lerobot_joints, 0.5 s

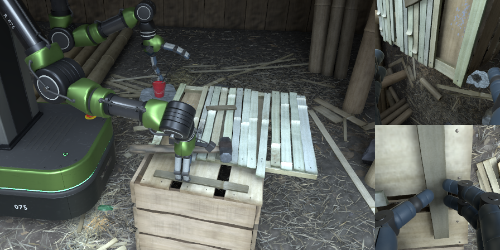R joints 16 23 66 40 -94 83, 596 -297 346, 1 0 -100, -14 -99 0, 11, tips 0 -13 144, 12 15 146, -12 14 146. L joints 2 -9 124 2 -111 -5, 489 219 462, 69 -7 -72, -72 2 -69, 126, tips 0 75 145, 12 -74 147, -12 -74 147. Torso joints 198. Camera 682 -1107 1017, -9 85 -53, 99 11 1
{"right_j1.pos": 16.2, "right_j2.pos": 23.3, "right_j3.pos": 66.1, "right_j4.pos": 39.7, "right_j5.pos": -94.4, "right_j6.pos": 83.2, "right_grip.pos": 9, "right_thumb_x.pos": 0.0, "right_thumb_y.pos": -13.5, "right_thumb_z.pos": 143.8, "right_index_x.pos": 11.5, "right_index_y.pos": 14.5, "right_index_z.pos": 146.5, "right_middle_x.pos": -11.5, "right_middle_y.pos": 14.4, "right_middle_z.pos": 146.5, "left_j1.pos": 2.1, "left_j2.pos": -9.0, "left_j3.pos": 123.7, "left_j4.pos": 2.4, "left_j5.pos": -111.1, "left_j6.pos": -4.7, "left_grip.pos": 100, "left_thumb_x.pos": 0.0, "left_thumb_y.pos": 75.2, "left_thumb_z.pos": 145.4, "left_index_x.pos": 11.5, "left_index_y.pos": -74.1, "left_index_z.pos": 146.5, "left_middle_x.pos": -11.5, "left_middle_y.pos": -74.1, "left_middle_z.pos": 146.5, "t1.pos": 197.7}

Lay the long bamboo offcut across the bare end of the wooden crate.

{"right_j1.pos": 16.3, "right_j2.pos": 23.3, "right_j3.pos": 65.6, "right_j4.pos": 39.9, "right_j5.pos": -94.2, "right_j6.pos": 82.9, "right_grip.pos": 41, "right_thumb_x.pos": 0.0, "right_thumb_y.pos": -33.6, "right_thumb_z.pos": 145.9, "right_index_x.pos": 11.5, "right_index_y.pos": 33.4, "right_index_z.pos": 146.9, "right_middle_x.pos": -11.5, "right_middle_y.pos": 33.3, "right_middle_z.pos": 146.8, "left_j1.pos": 2.1, "left_j2.pos": -8.9, "left_j3.pos": 123.7, "left_j4.pos": 2.4, "left_j5.pos": -111.2, "left_j6.pos": -4.7, "left_grip.pos": 100, "left_thumb_x.pos": 0.0, "left_thumb_y.pos": 75.2, "left_thumb_z.pos": 145.4, "left_index_x.pos": 11.5, "left_index_y.pos": -74.1, "left_index_z.pos": 146.5, "left_middle_x.pos": -11.5, "left_middle_y.pos": -74.1, "left_middle_z.pos": 146.5, "t1.pos": 197.5}
